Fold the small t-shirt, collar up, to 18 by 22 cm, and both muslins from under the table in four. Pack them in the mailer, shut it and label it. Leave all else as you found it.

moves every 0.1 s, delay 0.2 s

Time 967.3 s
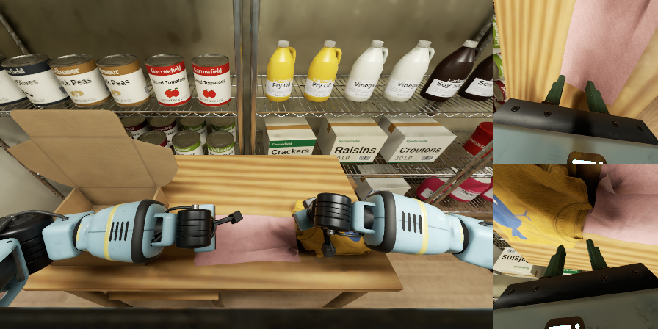C544 R545638333504589546404516477040e615582282 L471639324498588547510546412040e396588288 E500544

R498499504497518506500 L502500496497494498500
R497498505498518507500 L501500496498494498500
R497499505498517506500 L501500497498495497500
R496499504497517506500 L502499496497495497500
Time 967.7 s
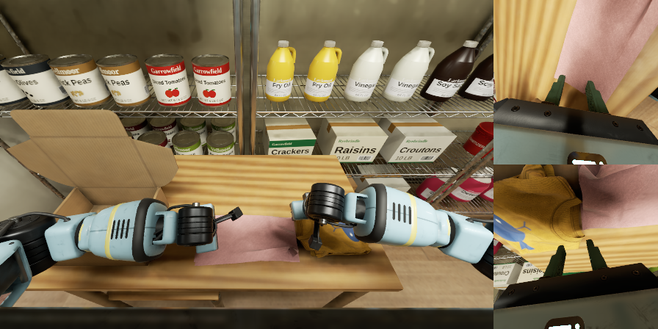C544 R544638335507591541400507502040e611585284 L471639323498591542520542411040e397589288 E500544

R496499504497517506500 L502500496497494498500
R496499504498517506500 L503500496498494498500
R496499504498517506500 L503500497498494498500
R496499503497517507500 L503500497497494497500
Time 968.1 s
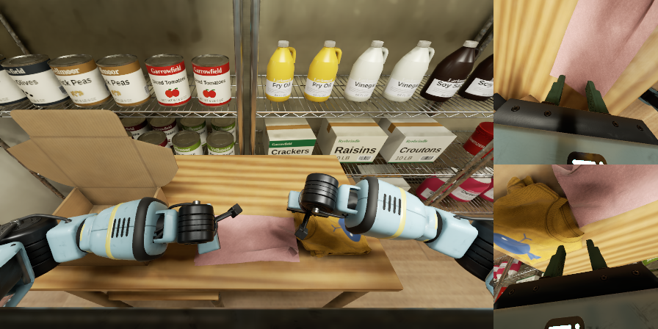C544 R543637337508593535404498527040e608587285 L472639321497592539528538412040e398590288 E500544

R495499503497517507500 L502500497497494497500
R495500504498517506500 L502500496497495498500
R494500503498517506500 L503500496497495498500
R495500503497517506500 L504501496498494498500
